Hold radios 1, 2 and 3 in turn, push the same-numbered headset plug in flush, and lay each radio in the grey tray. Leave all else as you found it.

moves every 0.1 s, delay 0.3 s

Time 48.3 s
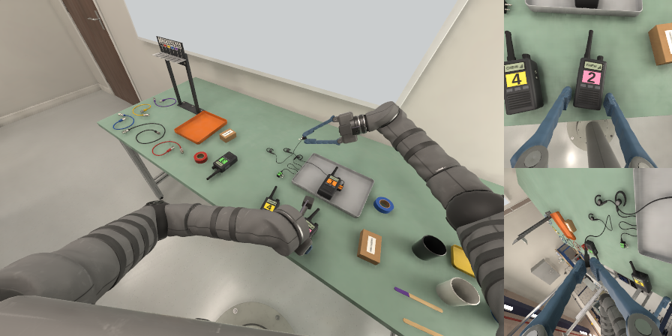C548 R551618391415548523529577444008e614588293 L537654308531591528568500427068e439618307

L500501500500500500460
L500500500500500500490
L500500500500500500490
L500500500500500500490
hold
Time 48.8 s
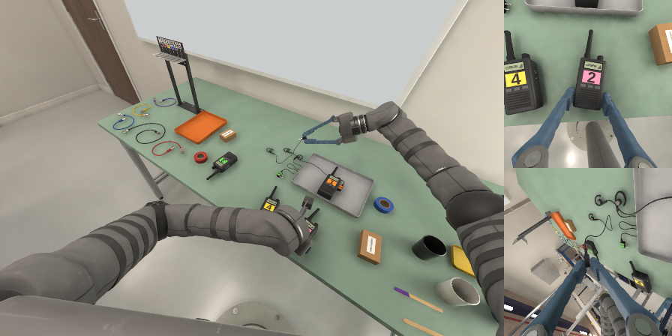C548 R551618391415548523529577444008e614588293 L537654308531591528568500427054e438618307

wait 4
L500493501
L499483503
L498466510
L496453519
R499500500 L493443535498497499500
R498499500 L490441549495494498500e492461528
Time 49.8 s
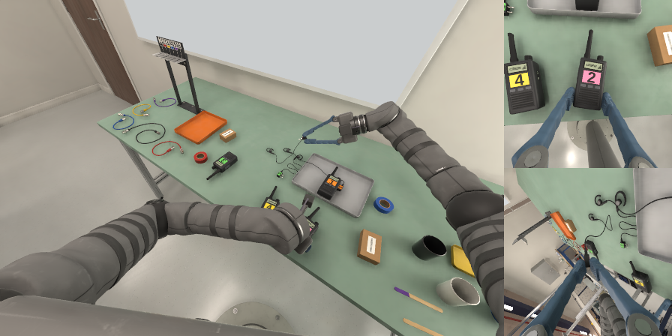C548 R551618391415548523529577444008e614588293 L537651309530591528568500427053e439617307

R498499499 L488445560490490496500
R498498498 L487452564486487495500
R500497498 L487460566482484494500e486470516
R500496498 L487467567480481494500e491474513
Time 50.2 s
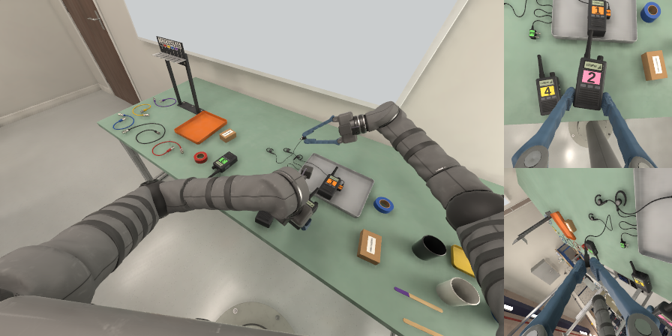C548 R551617391415548523529577444008e614588293 L534634320530592526571497429053e439607316

R500496497 L488473567479479494500
R500496497 L489477567478478495500
R499496497 L490481566478478496500
R496497498 L490485566477478498500e518470513
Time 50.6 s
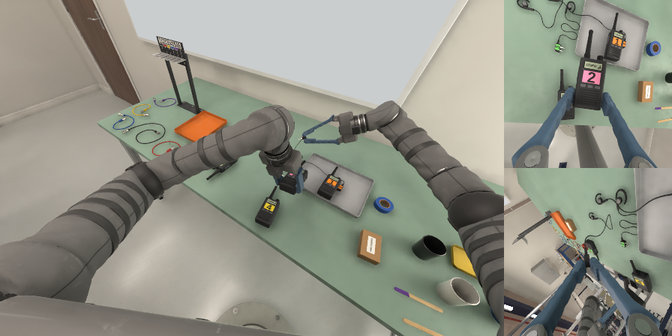C548 R550617390415548523529578444008e615588293 L530621342532594512581479446053e434596322

R491499498 L492490565478478499500
R488502499499501500500 L495495561480480500500
R487504499 L499501551485484501500
R487504499 L502506539490489501500
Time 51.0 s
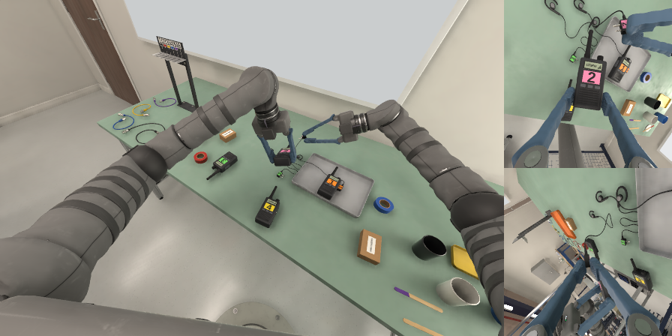C548 R550615389415548523529577444008e616588292 L527615363534594495590466475053e437586326

R491503499 L504508524495494501500
R495502500 L504508513
L503506505
R499500500
